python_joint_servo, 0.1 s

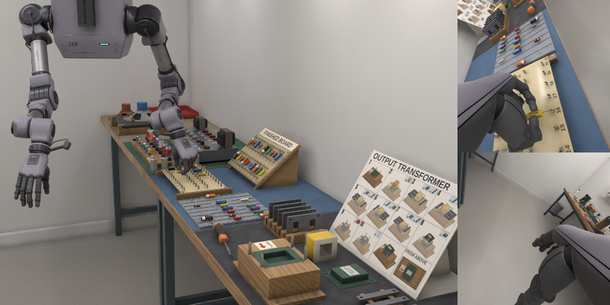R joints 26 -12 61 164 51 -172, 621 -39 901, 0 -1 -100, 100 0 0, 96, tips 15 -12 123, 26 105 124, 5 106 125, -16 106 122, -40 102 103. L joints -38 12 116 -13 -65 55, 205 366 857, -20 -11 -97, -70 -68 22, 0, tips 15 -36 108, 22 -56 110, 5 -45 62, -12 -43 56, -28 -40 50. Torso joints 606. Base. Camera 2275 601 1516, -96 -2 -27, -3 100 1
right.servo_j([0.462, -0.213, 1.067, 2.861, 0.898, -3.010])
right.gripper.move(0.096)
right.move_thumb(0.015, -0.012, 0.123)
right.move_index(0.026, 0.105, 0.124)
right.move_middle(0.005, 0.106, 0.125)
right.move_ring(-0.016, 0.106, 0.122)
right.move_little(-0.040, 0.102, 0.103)
left.servo_j([-0.666, 0.204, 2.021, -0.223, -1.128, 0.961])
left.gripper.move(0.000)
left.move_thumb(0.015, -0.036, 0.108)
left.move_index(0.022, -0.056, 0.110)
left.move_middle(0.005, -0.045, 0.062)
left.move_ring(-0.012, -0.043, 0.056)
left.move_little(-0.028, -0.040, 0.050)
torso.move(0.606)
base.move(0.000, 0.000, 0.000)

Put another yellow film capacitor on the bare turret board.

right.servo_j([0.462, -0.213, 1.067, 2.860, 0.897, -3.009])
left.servo_j([-0.801, 0.186, 2.080, -0.207, -1.054, 0.910])
left.gripper.move(0.001)
left.move_thumb(0.016, -0.041, 0.106)
left.move_index(0.022, -0.049, 0.106)
left.move_little(-0.027, -0.040, 0.050)
